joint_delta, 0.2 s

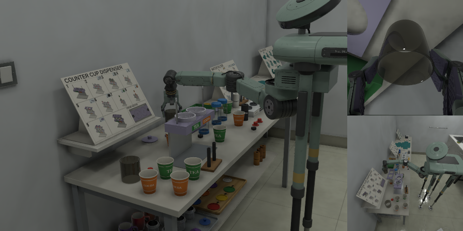R joints 40 97 -94 56 -101 84 -109, 928 -209 85, 20 -28 -94, 81 58 0, 83. Torso joints 607. Base. Camera -186 1445 682, 53 -80 -29, -84 -54 -4

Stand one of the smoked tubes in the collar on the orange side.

R512531515539517531519489
